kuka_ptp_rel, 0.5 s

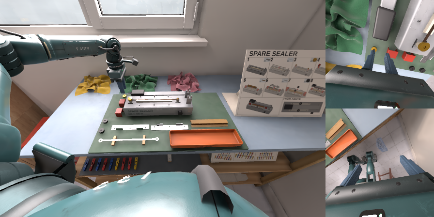R joints 143 70 -107 109 -61 115 -137, 337 -341 305, 0 1 -100, 0 -100 -1, 110. L joints 110 54 -120 80 -76 79 -48, 522 377 82, 1 0 -100, -94 -34 -1, 28. Torso joints 248. Base. Head 18 45. Camera 107 25 438, 67 22 -71, 31 -95 0

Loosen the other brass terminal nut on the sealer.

R: PTP_REL {A1 0.02, A2 -0.06, A3 0.02, A4 -0.11, A5 0.04, A6 0.06, A7 -0.03}
L: PTP_REL {A1 2.68, A2 2.60, A3 4.86, A4 9.63, A5 -1.35, A6 5.56, A7 -48.43}
